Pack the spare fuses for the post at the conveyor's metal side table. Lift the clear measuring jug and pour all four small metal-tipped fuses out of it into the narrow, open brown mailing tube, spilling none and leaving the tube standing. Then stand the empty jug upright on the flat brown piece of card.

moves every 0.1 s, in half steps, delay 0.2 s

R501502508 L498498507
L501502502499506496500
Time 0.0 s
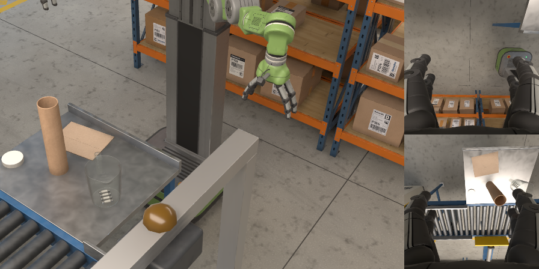C541 R372715666500600500581500442126t518426647i518574647m482574647r482426647e406680731 L559754586500600500419500558126t518574647i518426647m482426647r482574647e540713658

L503508497494514491500e493530492
R500500506 L507516491493524483500e488546492
L509522486493532477500
L512526482492540473500
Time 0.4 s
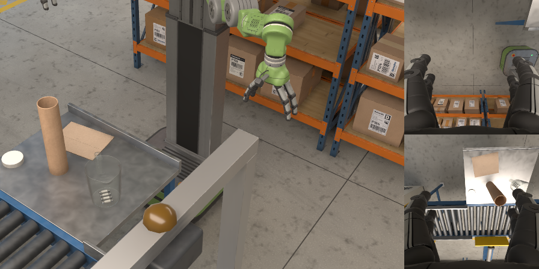C541 R372715667500600500581500442126t518426647i518574647m482574647r482426647e406680731 L560756584506600497425507566126t518574647i518426647m482426647r482574647e538718657

L514528482492544469500
L516524481496546467500
L517522483498546467500
L517520483497544465500
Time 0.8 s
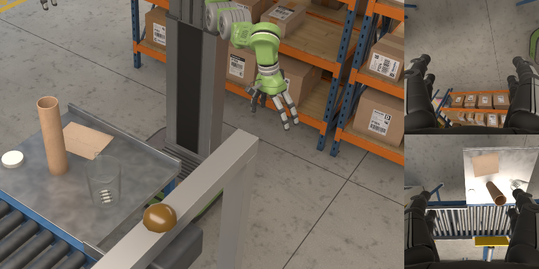C541 R372715666500600501581500442126t518426647i518574647m482574647r482426647e406679731 L564762579525596487453524585126t518574647i518426647m482426647r482574647e534730657

L519518484499542464500
L518514485501542463500
L516512485503542463500
L515510483504542460500
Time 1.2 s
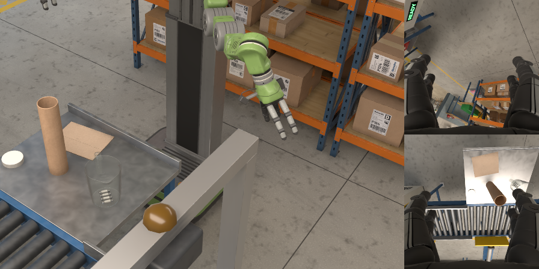C541 R372715666500600500581500442126t518426647i518574647m482574647r482426647e406679731 L568766574543587475490532594126t518574647i518426647m482426647r482574647e530743659

L515508483504540460500
L513504484504538460500
L511500485503538458500
L507500484505538457500
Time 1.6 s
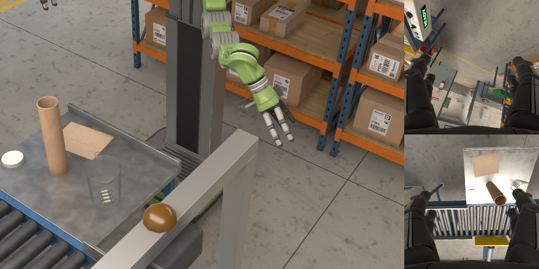C541 R372715666500600500581500442126t518426647i518574647m482574647r482426647e406679731 L572768569556575464524527593126t518574647i518426647m482426647r482574647e528751662

L505498485505536457500
L500496485504534455500e489540526
L499496486504534455500
L495494487505534453500
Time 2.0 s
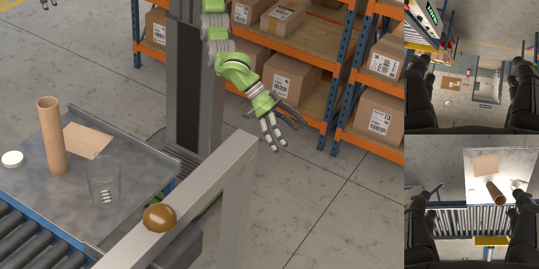C541 R372715666500600500581500442126t518426647i518574647m482574647r482426647e406679731 L574767564566554447558508581126t518574647i518426647m482426647r482574647e525764668

L492494490505532453500
L487494490505530453500
L483492489505530453500
L477492492504530451500
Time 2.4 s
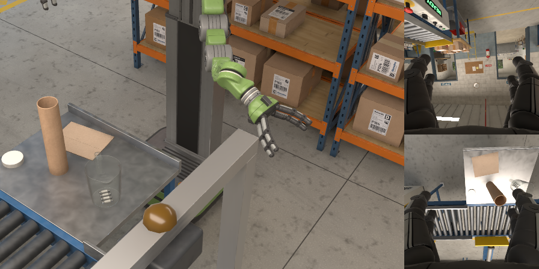C541 R372715667500600501581500442126t518426647i518574647m482574647r482426647e406679731 L572766561567536435573485566126t518574647i518426647m482426647r482574647e524771673

L474492493504528451500
L468494495504528451500
L464494497502528450500
L461496498502526450500
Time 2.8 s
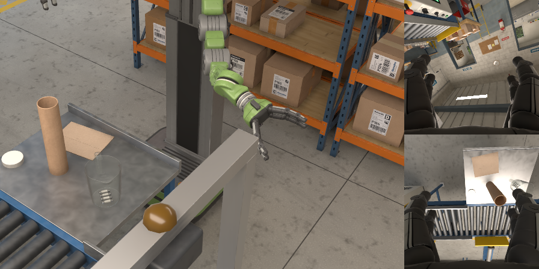C541 R372715666500600500581500442126t518426647i518574647m482574647r482426647e406679731 L566764558559514420574451546126t518574647i518426647m482426647r482574647e523781681

L457498500502526450500
L451500500502526450500
L447502501502526450500
L444504505501524448500
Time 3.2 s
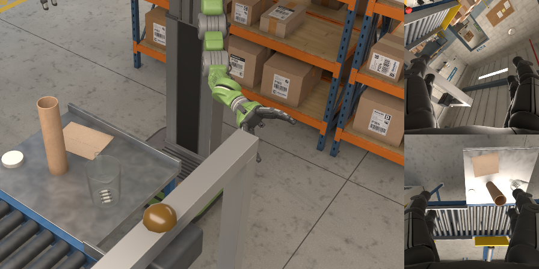C541 R372715667500600500581500442126t518426647i518574647m482574647r482426647e406679731 L556764557544496410558425532126t518574647i518426647m482426647r482574647e522787687

L441506508499524449500
L436510508499526449500
L433512509497524449500
L430516512497524448500
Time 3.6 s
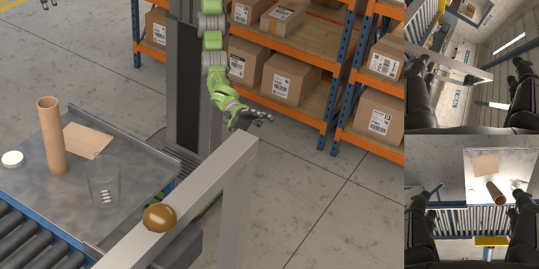C541 R372715667500600501581500442126t518426647i518574647m482574647r482426647e406680731 L542765557523483404531408523126t518574647i518426647m482426647r482574647e522789693

L429520515497524448500
L427522518495524448500
L424524519495526448500
L422528520495526448500
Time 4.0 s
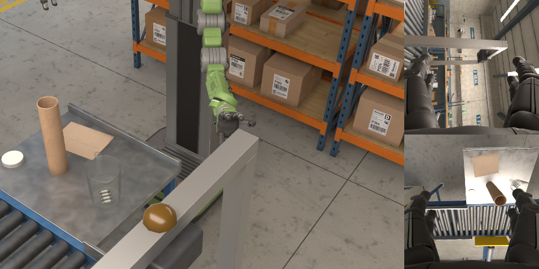C541 R372715667500600500581500442126t518426647i518574647m482574647r482426647e406680731 L526770560499476403497403524126t518574647i518426647m482426647r482574647e521789698

L423534522496526450500
L423536524493526449500
L424540525493526449500
L424542525491526450500
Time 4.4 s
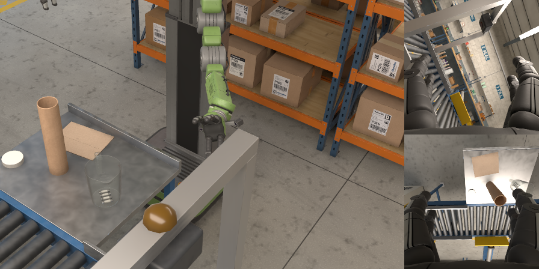C541 R372715667500600500581500442126t518426647i518574647m482574647r482426647e406680731 L509777564472478407466411531126t518574647i518426647m482426647r482574647e521790700

L425546529491526450500
L426546531489526451500
L429550532490528452500
L433552533490530452500
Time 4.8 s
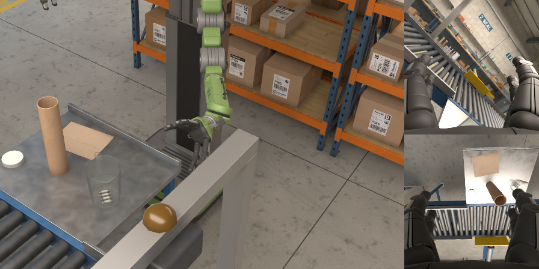C541 R372715667500600500581500442126t518426647i518574647m482574647r482426647e406680731 L492788570448487415443432546126t518574647i518426647m482426647r482574647e520792701

L436556534490530452500
L440556534488528453500
L445558534488530453500
L449558535488532453500
